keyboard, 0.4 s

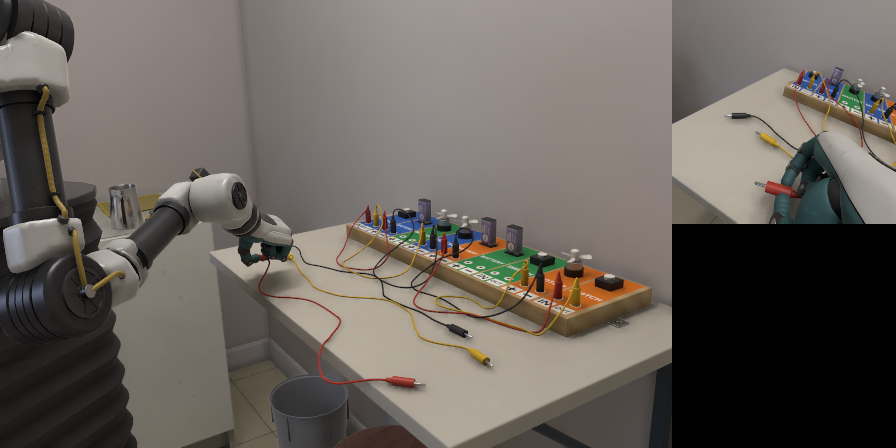R -158 372 1062, -19 91 37, 78 -9 62, 1, tips 18 34 106, 18 57 108, 7 44 68, -10 40 60, -21 40 55. Base. Camera 1261, -1 28 96, 100 5 0

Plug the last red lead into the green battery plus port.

> d61 r56 w11 k2 q11 l15 x1 thumb 1 2 0 index 1 -2 0 middle 0 1 -1 ring 0 1 0 little 0 1 -1
